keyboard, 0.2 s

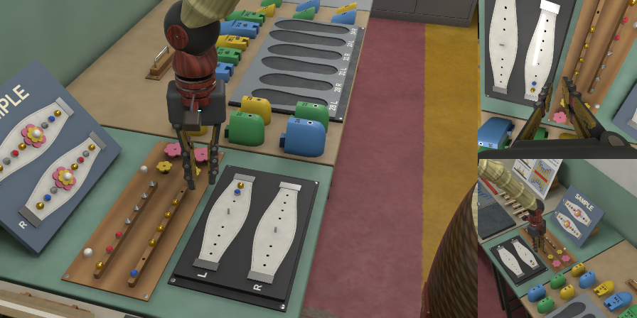R -67 584 705, 0 100 0, -100 0 -3, 21. Camera 651, 0 62 79, 100 0 0

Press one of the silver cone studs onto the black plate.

> a43 f1 s3
